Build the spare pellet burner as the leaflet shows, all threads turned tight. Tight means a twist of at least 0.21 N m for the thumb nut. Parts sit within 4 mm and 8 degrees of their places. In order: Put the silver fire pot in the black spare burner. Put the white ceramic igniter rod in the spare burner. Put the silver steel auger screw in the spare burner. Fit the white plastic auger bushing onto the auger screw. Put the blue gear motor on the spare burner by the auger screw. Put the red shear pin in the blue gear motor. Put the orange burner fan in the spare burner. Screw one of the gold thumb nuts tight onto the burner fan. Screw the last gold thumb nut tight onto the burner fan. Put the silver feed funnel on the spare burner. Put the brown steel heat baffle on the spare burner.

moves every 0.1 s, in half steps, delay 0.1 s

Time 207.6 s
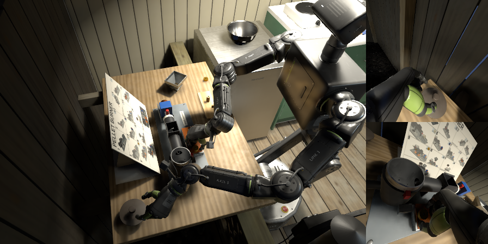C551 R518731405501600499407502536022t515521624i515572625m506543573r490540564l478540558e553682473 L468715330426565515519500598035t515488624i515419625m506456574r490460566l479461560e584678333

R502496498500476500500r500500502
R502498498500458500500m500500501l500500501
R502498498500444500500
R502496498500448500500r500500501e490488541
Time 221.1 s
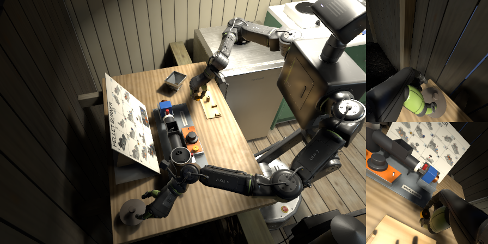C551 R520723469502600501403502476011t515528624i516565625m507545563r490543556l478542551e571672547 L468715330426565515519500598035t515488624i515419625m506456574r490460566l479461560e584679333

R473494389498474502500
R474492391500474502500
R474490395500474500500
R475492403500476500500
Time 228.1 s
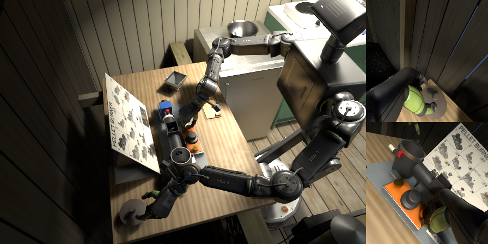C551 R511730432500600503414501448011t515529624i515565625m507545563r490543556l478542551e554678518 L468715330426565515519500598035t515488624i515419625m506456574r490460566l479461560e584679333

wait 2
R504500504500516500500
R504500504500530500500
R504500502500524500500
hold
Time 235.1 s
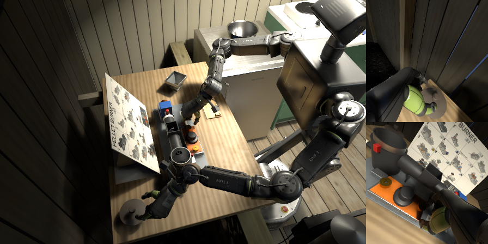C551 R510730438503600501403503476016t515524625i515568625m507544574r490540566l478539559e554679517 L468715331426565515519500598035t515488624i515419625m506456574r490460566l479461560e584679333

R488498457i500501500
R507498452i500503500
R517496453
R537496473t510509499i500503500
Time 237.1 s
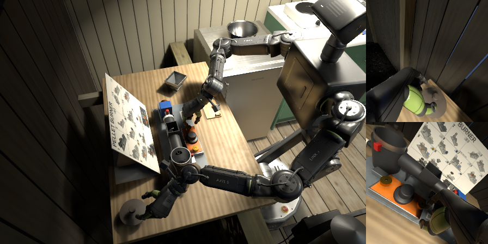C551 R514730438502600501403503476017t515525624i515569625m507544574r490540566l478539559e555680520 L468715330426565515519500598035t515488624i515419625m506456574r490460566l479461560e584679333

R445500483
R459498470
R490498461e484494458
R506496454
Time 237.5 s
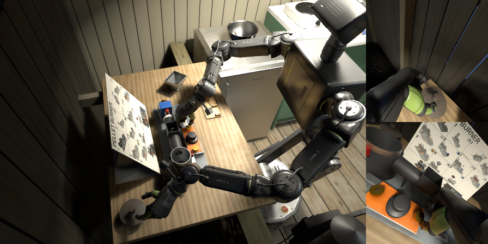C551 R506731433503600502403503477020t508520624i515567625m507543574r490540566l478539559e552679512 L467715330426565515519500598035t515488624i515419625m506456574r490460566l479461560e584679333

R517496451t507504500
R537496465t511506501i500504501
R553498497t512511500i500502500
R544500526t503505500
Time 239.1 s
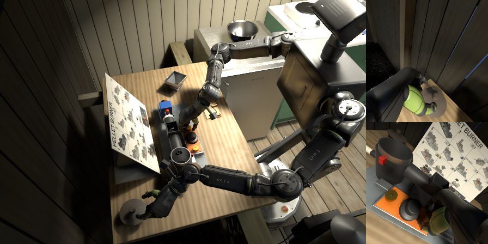C551 R514731428502600501403503475016t518525624i515570625m507544574r490540566l478539559e552681510 L467716329426565515519499598035t515488624i515419625m506456574r490460566l479461560e584679333

R518498544t499501500
R501498552t498499500i500499500e510490539
R488500557t498499500i499493499
R469500531t499499500i500486499
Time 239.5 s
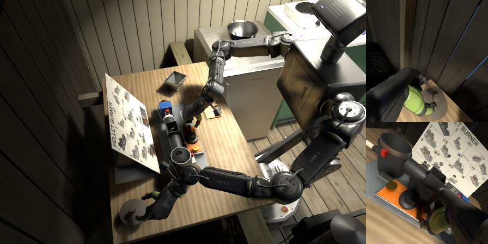C551 R512731438502600501403503476018t516525624i515572625m507543574r490540566l478539559e554680518 L467715330426565515519500598035t515488624i515419625m506456574r490460566l479461560e584678333

R450498495i500490499
R461498468i500498500
R486498456i500501500
R504498454i500502500
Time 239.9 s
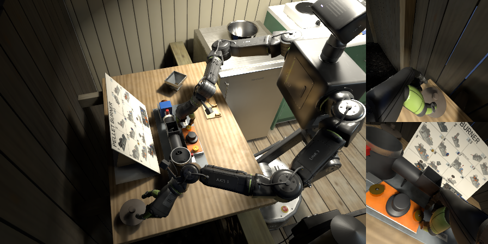C551 R506731433503600502403503476020t509521624i515567625m507543574r490540566l478539559e552680512 L468715330426565515519500598035t515488624i515419625m506456574r490460566l479461560e584679333

R517496453t507504500i500502500
R537496467t510507501i500505501e494498481
R553498497t511512500e503500512
R543498528t503505500i500501500
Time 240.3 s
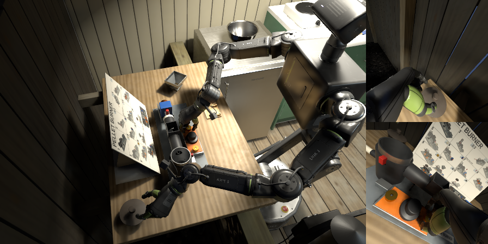C551 R513731428502600501403503475017t516525625i515570626m507544574r490540566l478539559e552680510 L468716329426565515519499598035t515488624i515419625m506456574r490460566l479461560e584679333

R520496544t499500500
R501498552
R486500557t498498500i499493499
R467502531i499486499
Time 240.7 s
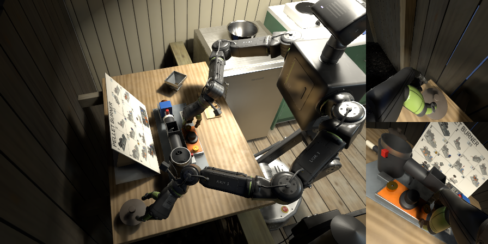C551 R513731436502600501403502476020t516525625i515576626m507544574r490540566l478539559e554680518 L467715329426565515519500598035t515488624i515419625m506456574r490460566l479461560e584679333

R448500497i500488499
R461498470i499498500
R488498457i500501500e486496460
R507498452i500503500
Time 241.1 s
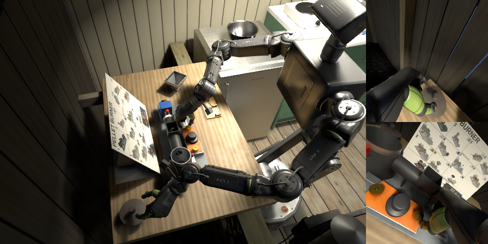C551 R506731433503600501403503476020t509521624i515567625m507544574r490540566l478539559e552679513 L467715330426565515519500598035t515488624i515419625m506456574r490460566l479461560e584679333

R517496453t507504500
R537496469t511508500i500505501
R552498499t510512499i500502500
R543498528t503505499
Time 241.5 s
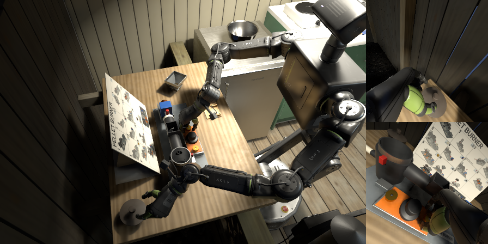C551 R513731428502600501403503476017t517525624i515570626m507544574r490540566l478539559e552681510 L468716329426565515519499598035t515488624i515419625m506456574r490460566l479461560e584679333

R518496546t499500500
R499498552t497498500i499499500
R486500557i499493499e510488539
R469502531i499486498
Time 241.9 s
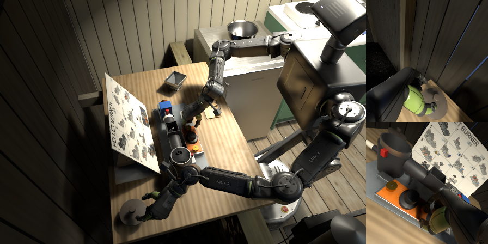C551 R513731436502600501403502476020t515525624i515575626m507544574r490540566l478539559e554680518 L467715329426565515519500598035t515488624i515419625m506456574r490460566l479461560e584679333

R448498497i500489498
R461498468i500498500
R488498457i500502501
R506498454
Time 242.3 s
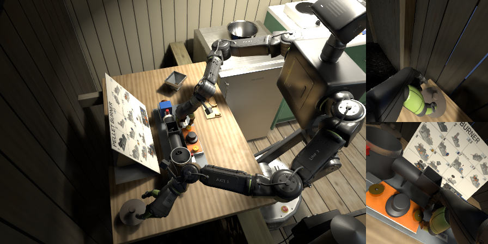C551 R506731433503600502403503477019t507521624i515566625m507543574r490540566l478539559e552679513 L467715330426565515519500598035t515488624i515419625m506456574r490460566l479461560e584679333

R517496453t508504500
R539496466t511506500i500504500
R553498495t513511500e503500510
R542500526t503505500
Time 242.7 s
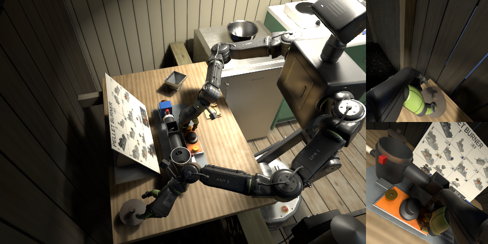C551 R513731428502600501403503475017t517524624i515569625m507544574r490540566l478539559e552680510 L468716329426565515519500598035t515488624i515419625m506456574r490460566l479461560e584679333

R518496544t499500500
R501498552t497499500i500499500
R486500559t498498500i499494499
R462502542i497488499
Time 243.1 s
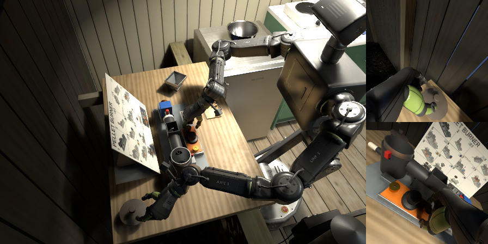C551 R513731435502600501403502475021t516525624i516578626m507544574r490540566l478539559e554680518 L468716329426565515519499598035t515488624i515419625m506456574r490460566l479461560e584679333

R449500503i499487498
R461498472i499497500
R488498455i500501500
R507498452
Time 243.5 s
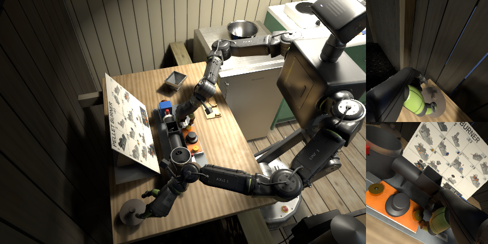C551 R506731433503600502403503476019t507521624i515566625m507543574r490540566l478539559e552680513 L467715330426565515519500598035t515488624i515419625m506456574r490460566l479461560e584679333

R517496451t506503500e488498459
R539494466t512504501i500505501
R555494493t515510500
R542498526t505505500i500501500
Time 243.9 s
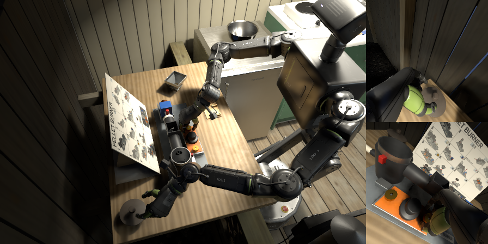C551 R513731428502600501403502475018t516524625i515570626m507544574r490540566l478539559e552680510 L468716330426565515519500598035t515488624i515419625m506456574r490460566l479461560e584679333

R518498542t499501500
R501498552
R492500560i499493499
R495502546t499499500i498486498
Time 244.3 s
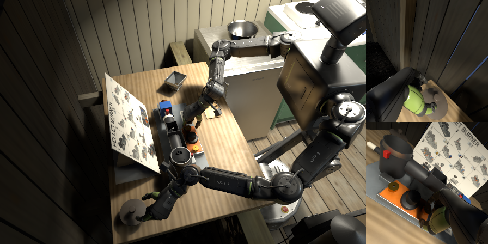C551 R513731436502600501403502475020t516525624i515578626m507544574r490540566l478539559e554680518 L468716329426565515519499598035t515488624i515419625m506456574r490460566l479461560e584679333

R504500517i499487498
Ri499497500
R500498498i500501501
Ri500503501
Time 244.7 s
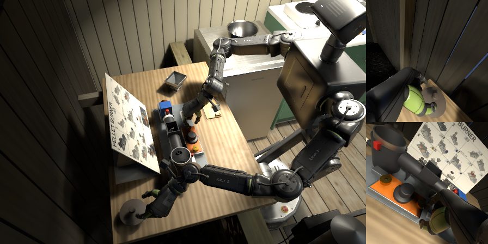C551 R514731439502600501403503476016t515524624i515567625m507543574r490540566l478539559e555680520 L468715330426565515519500598035t515488624i515419625m506456574r490460566l479461560e584679333

hold
R486498499
R457498490
R452498477e484492462
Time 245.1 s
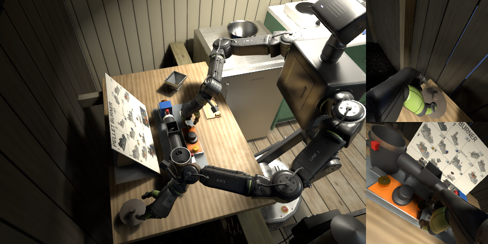C551 R509731437503600501403503476017t515524624i515569626m507543574r490540566l478539559e554680517 L468715330426565515519500598035t515488624i515419625m506456574r490460566l479461560e584679333

R475498465e484494458
R498498458e488500461
R511496453t504504500
R520496456498492502500t509506500
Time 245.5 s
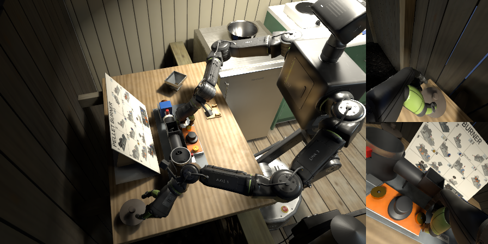C551 R507731431503600501403503476023t506517624i515567625m507543574r490540566l478539559e552679510 L468715331426565515519500598035t515488624i515419625m506456574r490460566l479461560e584679333

R529496475500482502500t512510500i500503500
R524496504500474500500t511512499
R511498531500466500500t503504500
R500496536498452500500t499499500
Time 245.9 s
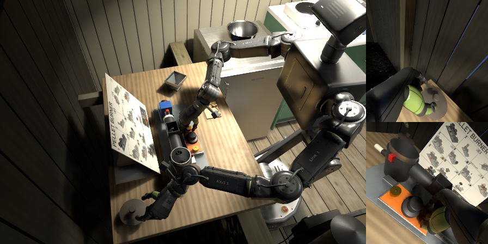C551 R510731429502600502409503458015t519527624i515570625m507544574r490540566l478539559e553679514 L467716329426565515519499598035t515488624i515419625m506456574r490460566l479461560e584679333

R500498522498434500500t497498500
R499496508498440500500t496498500i500499500
R500496500498468500500t498499500e499486508
hold
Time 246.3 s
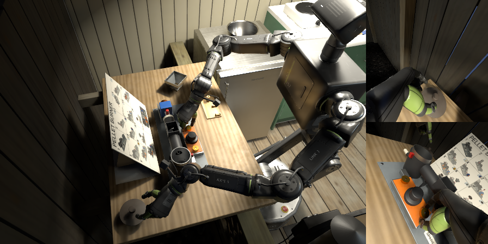C551 R510731432502600501431502428017t515525624i515569625m507544574r490540566l478539559e554676521 L468715330426565515519500598035t515488624i515419625m506456574r490460566l479461560e584679333

hold
hold
hold
hold
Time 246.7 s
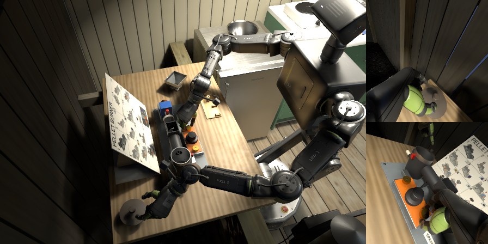C551 R510731432502600501431502428017t515525624i515569625m507544574r490540566l478539559e554675521 L468715330426565515519500598035t515488624i515419625m506456574r490460566l479461560e584679333

R502498502
R504498502
hold
R504500502
hold
